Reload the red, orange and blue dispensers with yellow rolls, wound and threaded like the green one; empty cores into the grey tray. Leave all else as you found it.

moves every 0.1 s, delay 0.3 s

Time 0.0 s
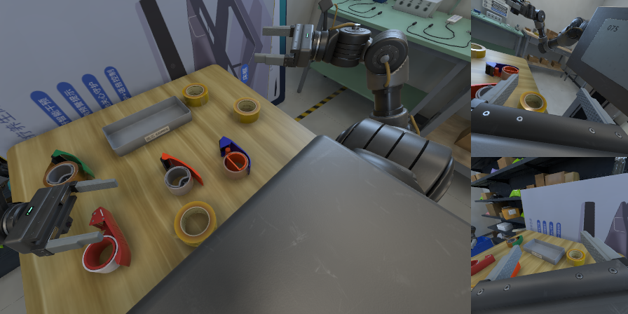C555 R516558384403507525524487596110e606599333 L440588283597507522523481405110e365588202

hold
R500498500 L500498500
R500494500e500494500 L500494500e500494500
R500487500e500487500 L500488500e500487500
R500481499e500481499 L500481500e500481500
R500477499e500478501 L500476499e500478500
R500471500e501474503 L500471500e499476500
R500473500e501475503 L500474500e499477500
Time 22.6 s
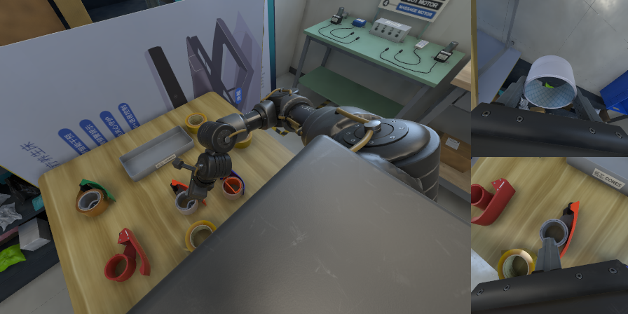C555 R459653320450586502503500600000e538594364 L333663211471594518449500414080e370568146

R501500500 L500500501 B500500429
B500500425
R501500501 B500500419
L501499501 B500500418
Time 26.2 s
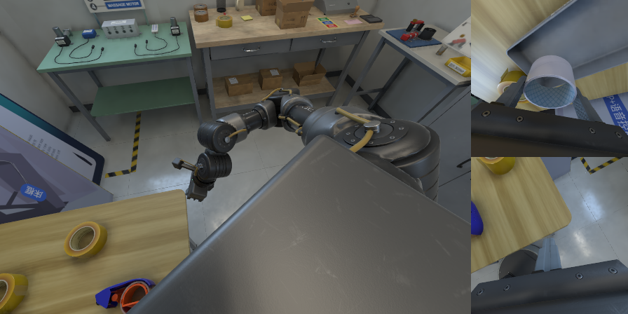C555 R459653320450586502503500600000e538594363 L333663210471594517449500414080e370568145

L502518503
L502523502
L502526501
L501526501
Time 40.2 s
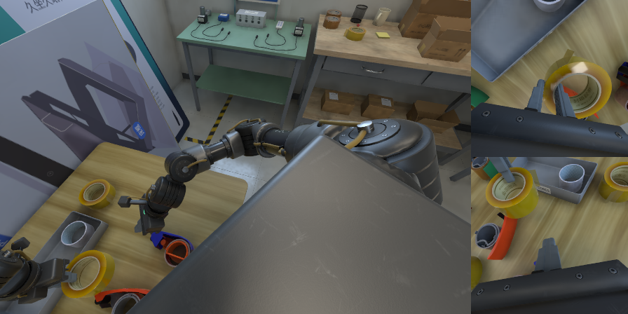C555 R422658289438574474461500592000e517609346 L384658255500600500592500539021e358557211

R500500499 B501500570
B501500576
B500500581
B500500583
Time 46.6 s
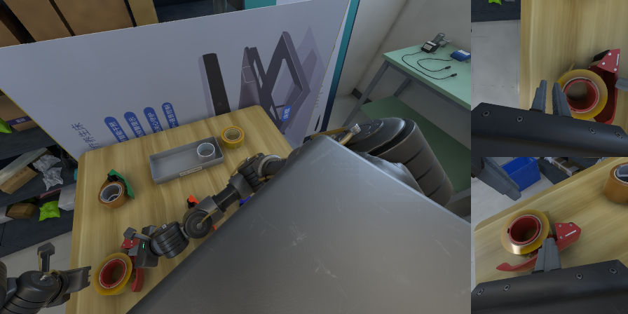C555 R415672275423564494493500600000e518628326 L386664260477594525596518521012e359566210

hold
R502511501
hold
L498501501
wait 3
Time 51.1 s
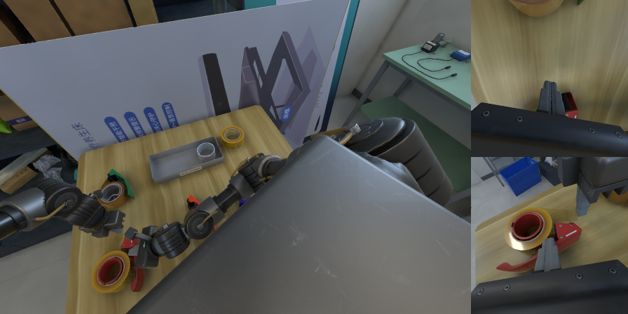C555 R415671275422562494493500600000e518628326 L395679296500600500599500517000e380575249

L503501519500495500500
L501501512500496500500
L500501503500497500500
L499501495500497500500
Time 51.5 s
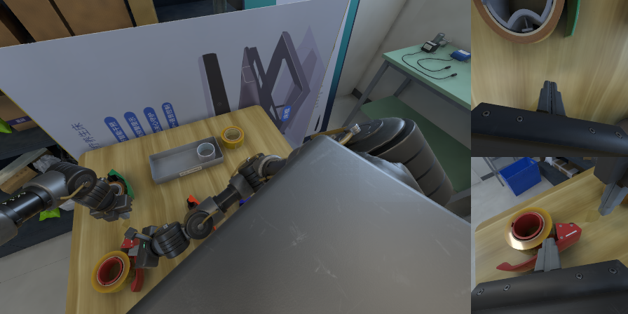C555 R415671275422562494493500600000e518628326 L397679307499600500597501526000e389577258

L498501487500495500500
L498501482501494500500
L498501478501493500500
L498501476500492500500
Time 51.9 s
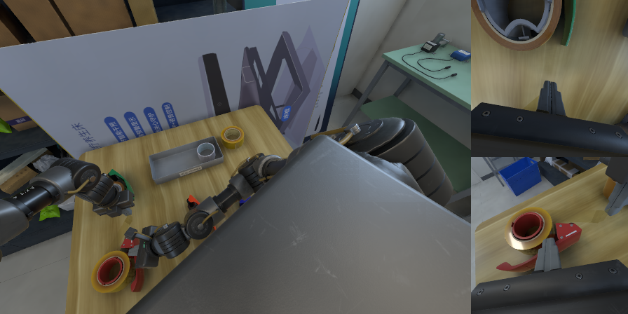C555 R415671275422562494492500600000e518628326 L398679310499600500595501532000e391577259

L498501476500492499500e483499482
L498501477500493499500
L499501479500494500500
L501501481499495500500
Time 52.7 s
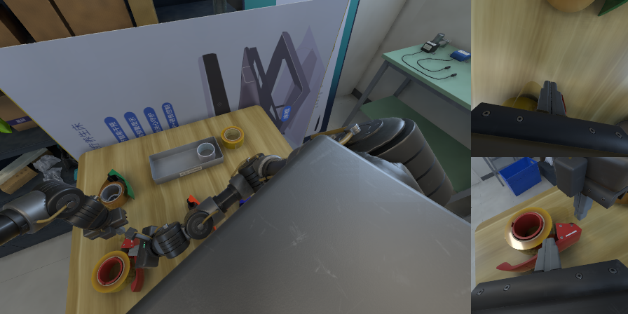C555 R415672275422562494492500600000e518628326 L397679294499600501588501548000e378578245

hold
hold
hold
hold
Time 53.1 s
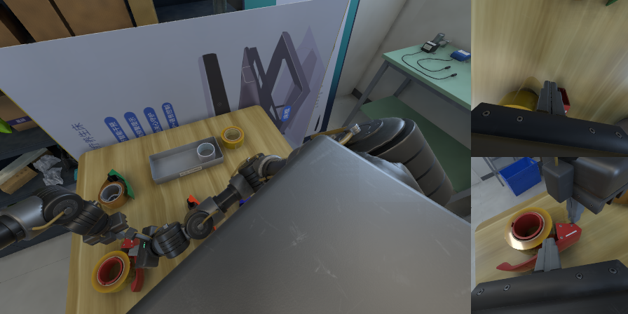C555 R415672275422562494492500600000e518628326 L399679290499600500586501550000e377578243

L501500500
L502500500
L503500500
L503501500500501499500
L504501500
hold
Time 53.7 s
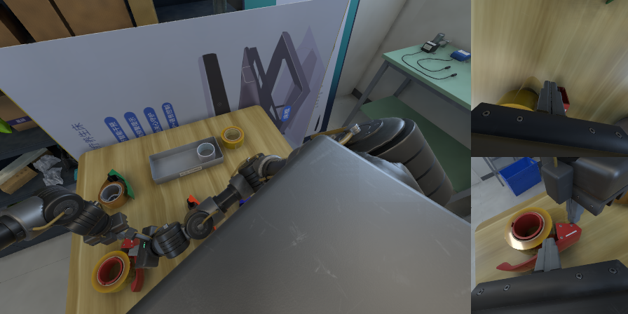C555 R415672275422562494492500600000e518628326 L399679289499600500586501550000e377578243

L502501500
hold
hold
hold
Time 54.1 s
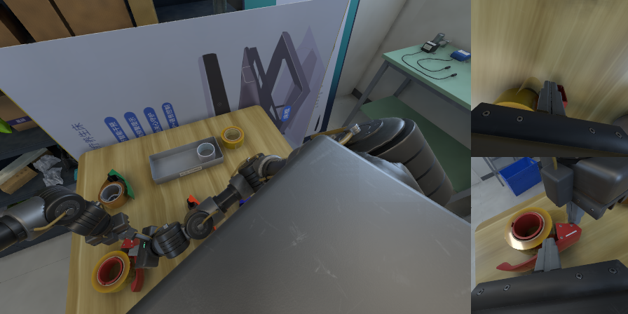C555 R415672275422562494492500600000e518628326 L401679289499600500587500550000e377578243

L500500500500500500513
hold
hold
L500501500
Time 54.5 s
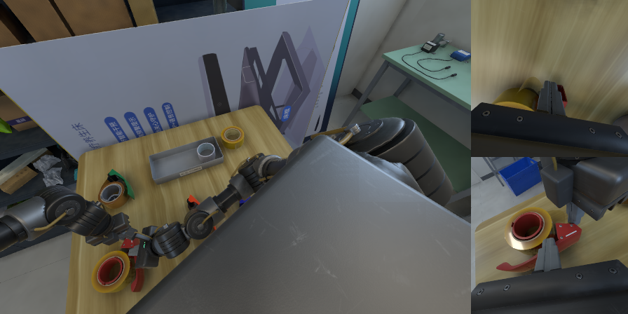C555 R415672275422562494492500600000e519628326 L401679289499600500587500550000e377579243

hold
hold
L499500501
L498500503
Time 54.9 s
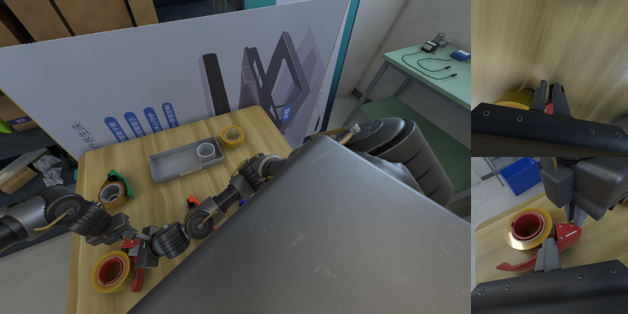C555 R415672275422562494492500600000e519628326 L401679289499600501587501550013e377578243

L496498506
L493497507
L488497504
L484498499
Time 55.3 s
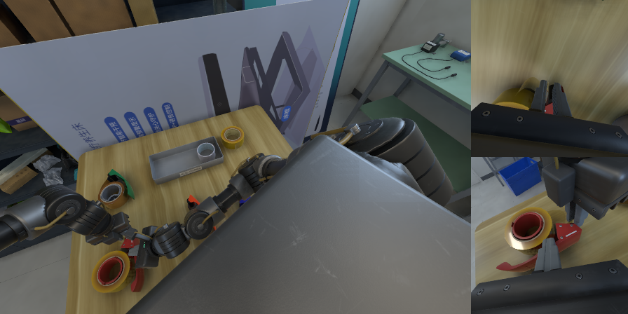C555 R415672275422562494493500600000e518628326 L401679290499600500587500550013e377578244

L482498492500497500500
L481499486500494500500
L482501480500490500500
L484502477500487499500
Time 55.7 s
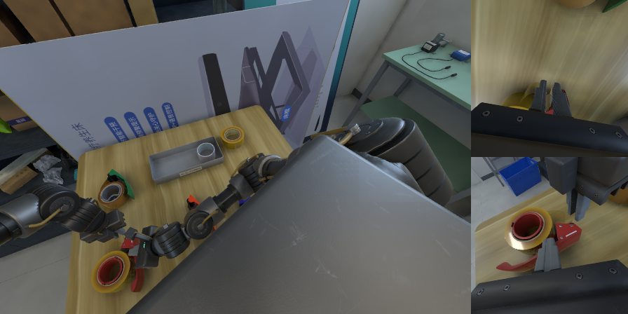C555 R415672275422562494492500600000e518628326 L396677290499600500587500550013e376577243

L487503475500486499500
L489502477500487499500
L495502480499490500500
L500502485499493500500
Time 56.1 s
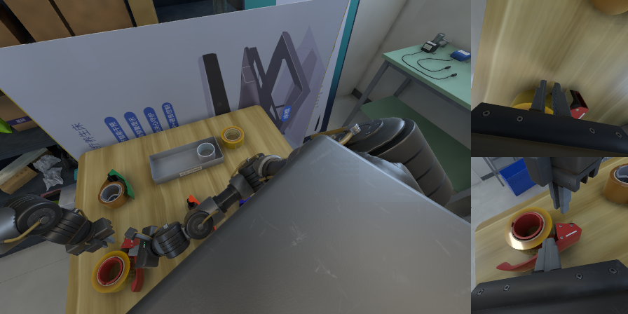C555 R415672275422562494492500600000e518628326 L390677283499600500580500560013e371577235

L505502490
L507501493
L508501495
L508501497
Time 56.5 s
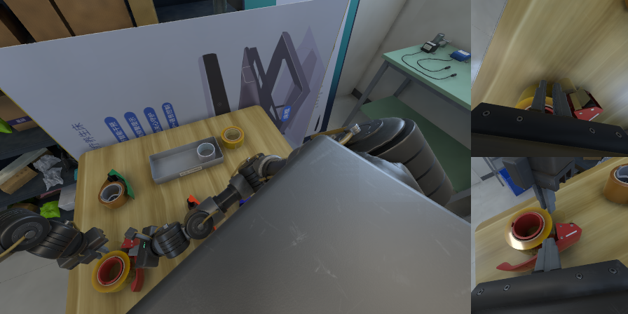C555 R415672275422562494492500600000e519628326 L389678275500600500570500572013e368578228

L508501497
L509501497
L508501497
L507501497
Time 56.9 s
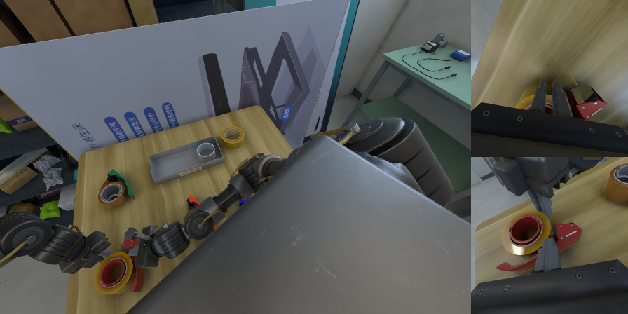C555 R415672275422562494492500600000e519628326 L391678273499600500569500572013e367578226

L505501498
L504501498
hold
hold
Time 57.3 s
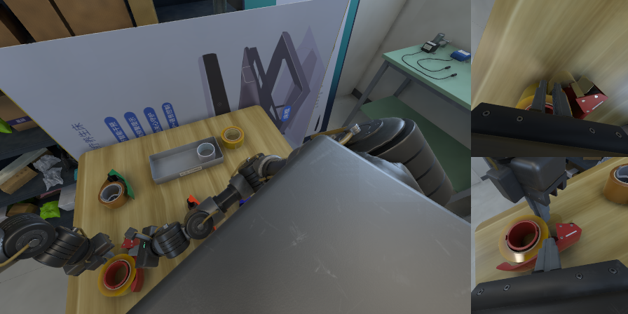C555 R415672275422562494493500600000e519628326 L395678271499600500569500572013e368579226

R502509501 L500500500
R502506501 L500498501
R502500502 L498491502
R502493503500499497500 L497483503
R503485506500495497500 L498475504500497499500e495482502
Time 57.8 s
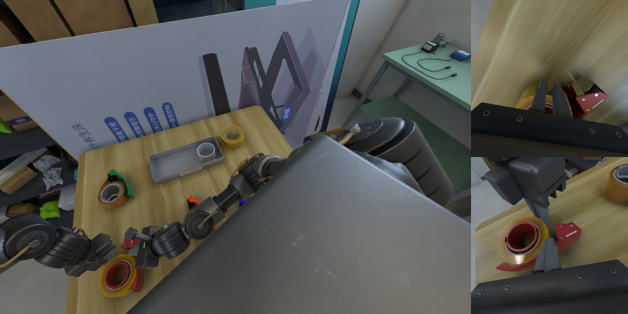C555 R415672275422562494492500600000e519628326 L395678271499600500569500572013e368579226

R505481510501490498500 L503473502500492498540
R509482518502483497500 L510476501499484497540
R513485524502477496500 L517482499498476496540
R515487529502473494500 L523489498498469494540e499492503
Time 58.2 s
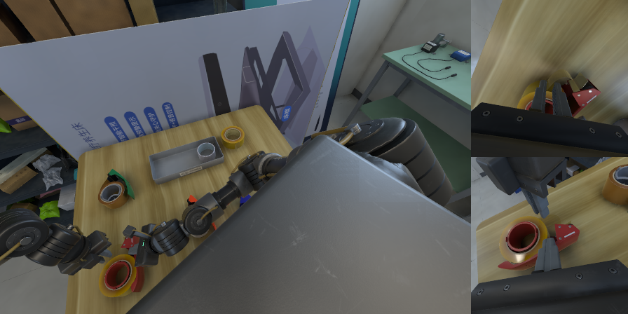C555 R416670276424564493491500600000e519626328 L395673272500600500569500572013e367575226

R517489531502471493500 L527494497498464493540e500496502
R517489530502473493500 L529496497498461493540e501503500
R515491525502477495500 L530496497498460493535
R511493518501483496500 L530497497499460492500
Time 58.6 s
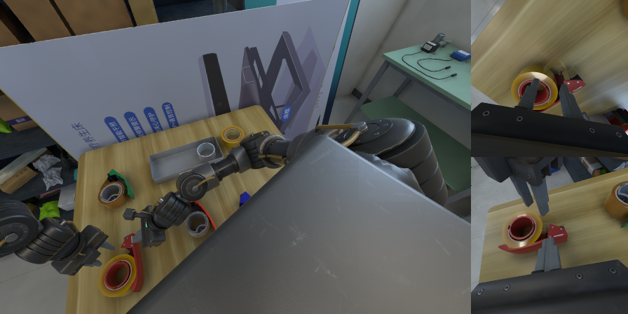C555 R421662284432568474462498593000e519615343 L401664272506600499543498590046e366571226

R508496511500489497500 L529497498501461493500
R504498505500494498500 L529497498502461493500
L528496499504461493500
L528496499505460493500
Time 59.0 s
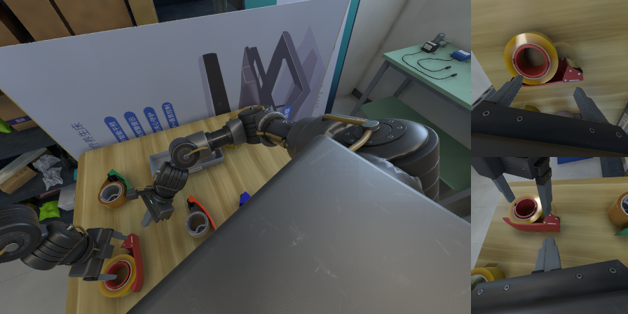C555 R426658295448573457436499576000e517602354 L413662271515599503489498599095e366574225

L527496499504461494500e503514495
L525496500504465494500e506512502
L521497500504469495500
L515499500503478497500
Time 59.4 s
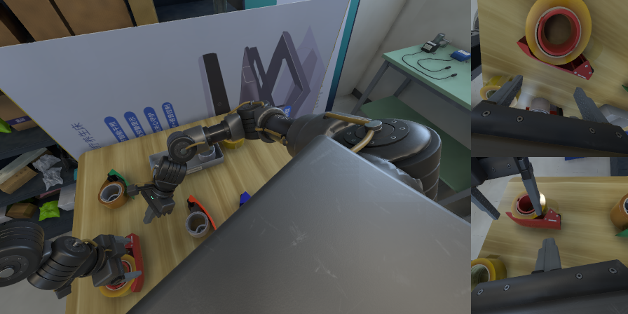C555 R427658296451574454432500573000e516599355 L423661270519597516444498583095e366581219

L509499500501486498500
L505499500
L502500499500498499500
hold
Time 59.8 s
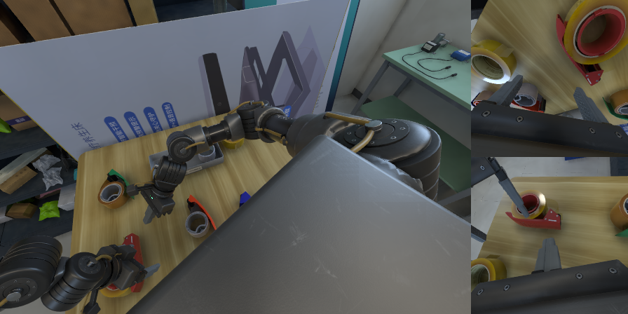C555 R427658296451574454432500573000e516599355 L433659270514594530411499546095e369585221

hold
L500500500
hold
hold
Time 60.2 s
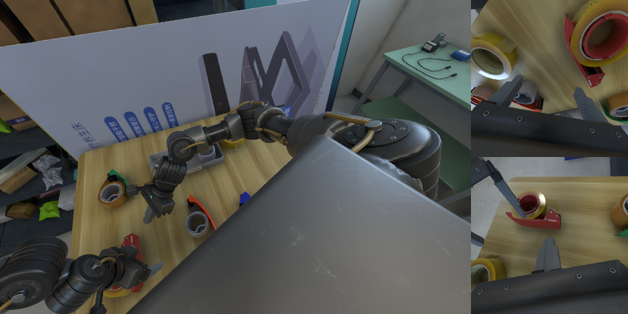C555 R427658296451574454432500573000e516599355 L434659270514594531409500540095e369586221

L501500500
hold
hold
hold
B500500497
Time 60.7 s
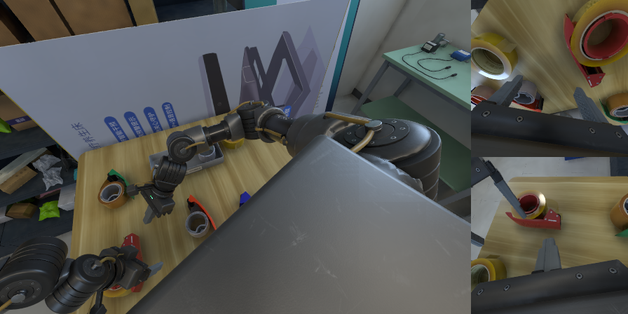C555 R427658296451574454432500573000e516599355 L434659270514594531409500541095e369586221

B500500487
B500500471
B500500455
R502500502 L502499502 B500500442
B500500433
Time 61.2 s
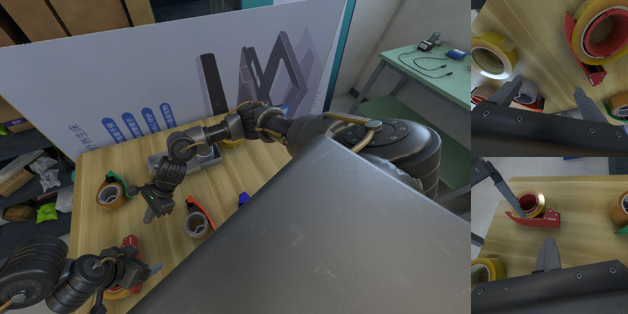C555 R427658296451574454432500573000e515599356 L434659270514594531409500541095e370586221

B500500427
B500500425
B500500426
B500500432
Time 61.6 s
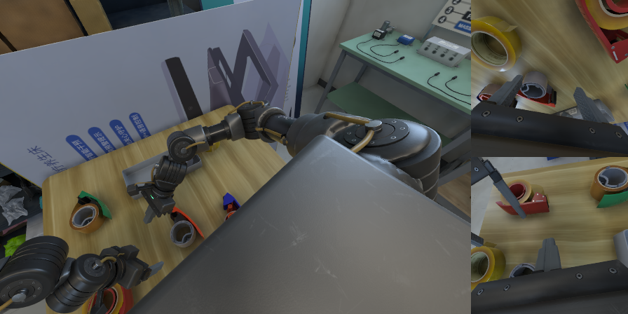C555 R428658296451574454432500573000e513599356 L434659270514594531409500541095e369586218

B500500439
B500500450
B500500464
R499499499 B500500479
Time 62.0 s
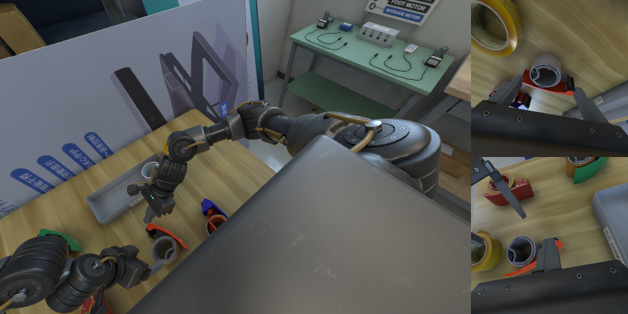C555 R427658296451574454432500573000e513599356 L434659270514594531409500541095e369586219

L499500498
R498500498
hold
hold
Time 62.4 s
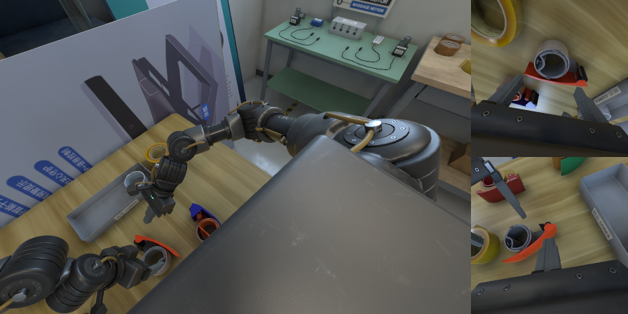C555 R427658296451574454432500573000e516599355 L434659270514594531409500541095e369586222

hold
R498502498 L501503501
R495505494 L501508501
R490510488 L501514501
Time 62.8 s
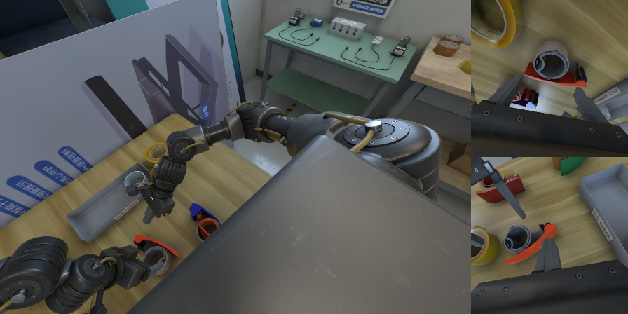C555 R427658296451574454432500573000e516599355 L434659270514594531409500541095e369586222

R486514484 L500519502
R483517480 L501524503
R482519479 L501526502
R485518483 L501524501500499500500
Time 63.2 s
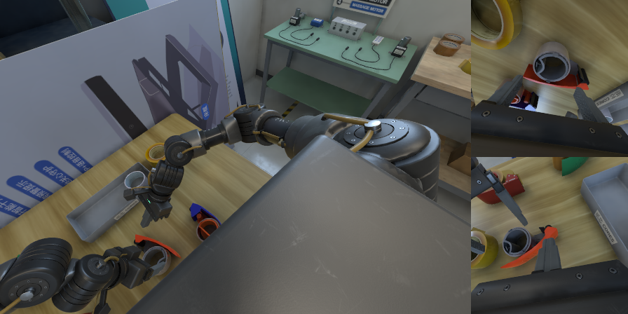C555 R424661293451574454432500573000e514601354 L434663270514594531409500541095e370588221

R489517487 L500522501
R494515493 L501519501
R498514497 L501518500
R500512500 L500517500
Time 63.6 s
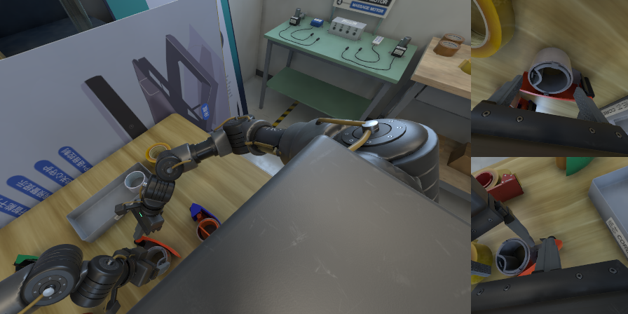C555 R418668285452574454431501573000e507605346 L435673271514594531408501540095e373596217

R501511501 L500515500
R501513501 L500511500
R501514500501500499500 L499507500
hold
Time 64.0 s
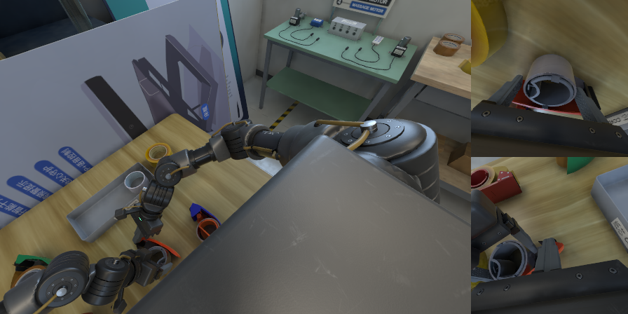C555 R416672284451574454431500573000e504608343 L434680272514594531408500540095e374601213

hold
hold
L498500501500500500497
hold
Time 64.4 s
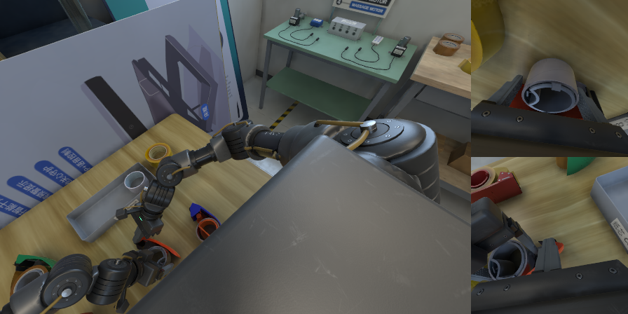C555 R416672284450573453431499573000e505608344 L434683272514594531408500540095e375603212

hold
L499501500500500500497
hold
L499501500500500500497
L498500501
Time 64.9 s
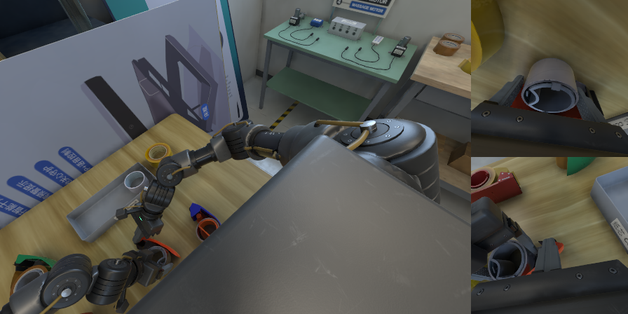C555 R416672284450573453431499573000e505608344 L434683272513594531408500540089e375603212

L498500501500500499497
hold
L499501500500500500497
hold
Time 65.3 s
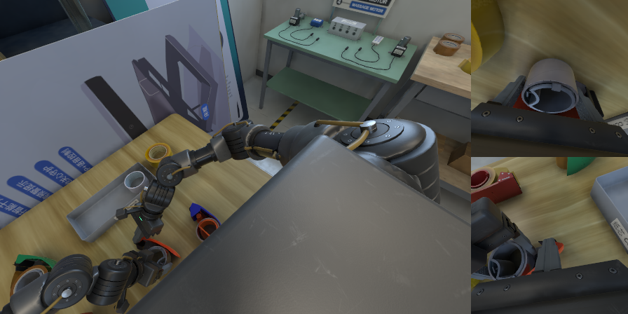C555 R416672284450573453431499573000e505608344 L434683272513594531408499540083e375603212

L499501500500500500497
hold
L499501500500500500497
hold
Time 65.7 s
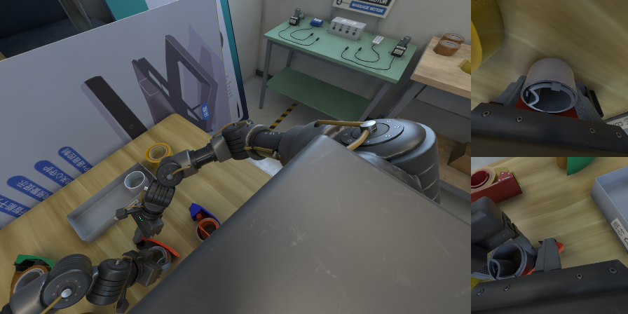C555 R416672284450573453431499573000e505608344 L434683272513594531408500540083e375603212

hold
L499500500
L499499500
L499496500
L498494500500501500500
L498493500500502500500e495492503
L497493499500504500500
L495494498500507500500
R502514501 L493497496500510500500
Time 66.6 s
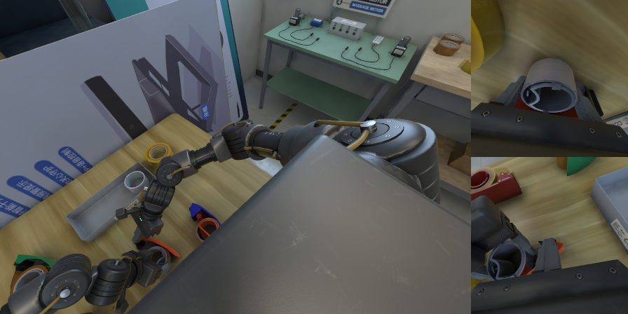C555 R416672284450573453431499573000e505608344 L434682271513594531408500540083e375603212

L491498495500511499497
L491499495500512499497
L490499495500512500500
L491497496500511500497
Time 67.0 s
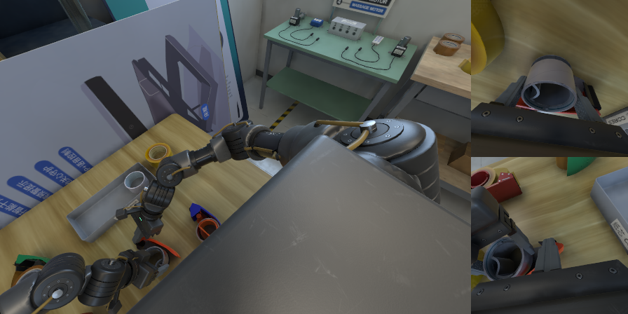C555 R415672284449573453431499573000e505608343 L433680270516594530413499548082e373599212

L492495497500509500497
L494493498500507500497
L496489499500504500497
L498485500500501500497
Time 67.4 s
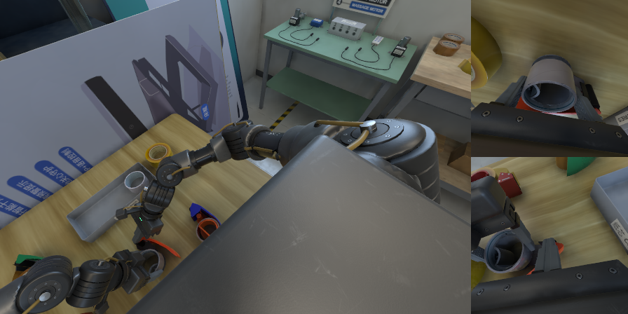C555 R416672284450573453431499573000e505608344 L430679268521594527422500562081e370596209

L499480501500499500500
L499477501500499500497
L498476501
L499477501e493482508
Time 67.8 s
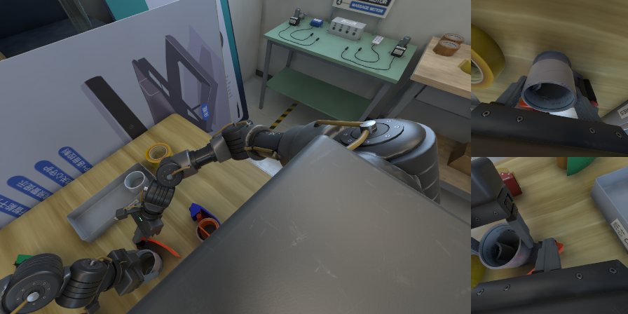C555 R416672284450573453431499573000e505608344 L429675268523594526426500567081e368593209

L499482501
L499488501
L498495500
hold
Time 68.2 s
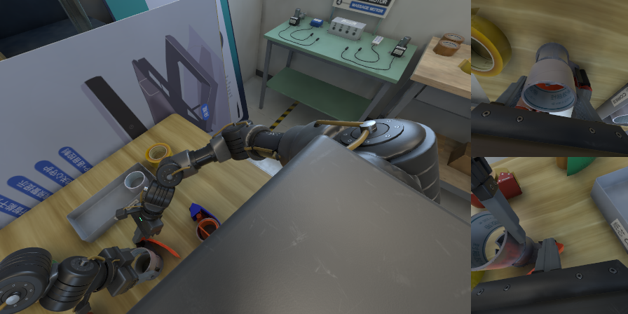C555 R416672284450573453431499573000e505608344 L429665268522594526425499566081e366587212

hold
L499501501
hold
R502513501 L499500501
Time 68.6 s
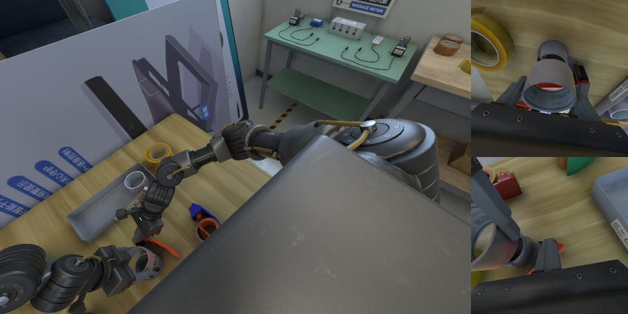C555 R416672284450573453431499573000e505608344 L429661268522594526425499567081e365584213

R502510501 L498499501
R502506501 L496498502
R502499501 L493496504500498499500
R505492504501501498500 L487496509500496500500
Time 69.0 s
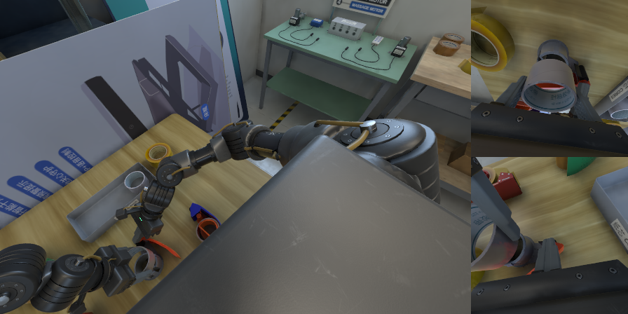C555 R416672284450573453431499573000e505608344 L429661268522594526425499567081e365584213

R509484508501504498500 L479496515500494500500
R516481514501509497500 L470499521500492500500
R524482521501513497500 L462501525500490500500
R531485527502516496500 L457503527500489500500
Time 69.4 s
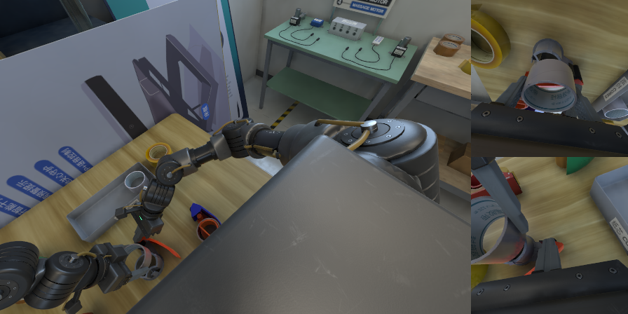C555 R418670285451574455432500574000e506607344 L426660270522594527423500564081e365583213

R537487531502519495500 L454503529500488500500e497492501
R540488534502521494500 L454504530500488500500
R541489535502522494500 L454503530500488501500
R541488535502522494500 L455503529500488501500
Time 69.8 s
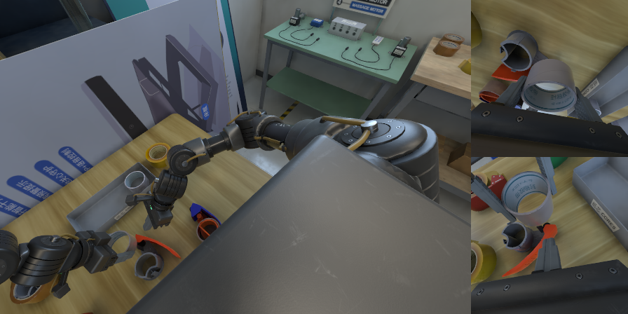C555 R428663294447578466448501585000e515605351 L410660280518594529415500553081e364580211

R542488534502521494500 L455503528501488501500
R540489533502520495500 L454504529501488500500
R535490529502518495500 L454504529500488500500e505496520
R527493523501514496500 L457503527500489501500e506495522
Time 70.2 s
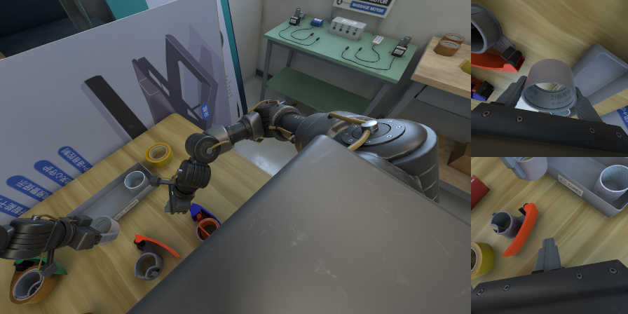C555 R444657308446583485476502597000e529601358 L391661292513594531407500538081e364578214

R519495516501510497500 L462502524500490501500
R511498509501506498500 L471502518500492501500
R504499503 L480501513500495500500
L489501507501497500500
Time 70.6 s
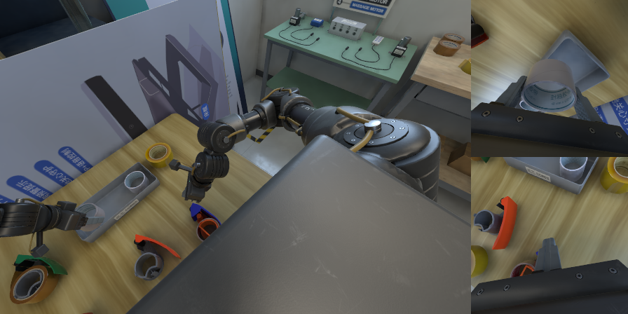C555 R458653319448586499499501600000e538594364 L373663303508594533403500522081e365577221

hold
L499500500
L500500500500500501500
L500500500
